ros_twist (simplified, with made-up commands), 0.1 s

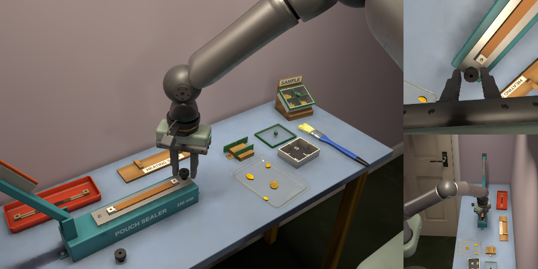R 545 235 83, 0 0 -100, 75 66 0, 31. Camera -42 614 685, 66 -48 -58, -58 -81 1

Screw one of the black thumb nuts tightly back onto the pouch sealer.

twist: {linear: {x: 0.000, y: 0.000, z: 0.000}, angular: {x: 0.02, y: 0.04, z: 2.22}}
gripper: {position: 0.031}
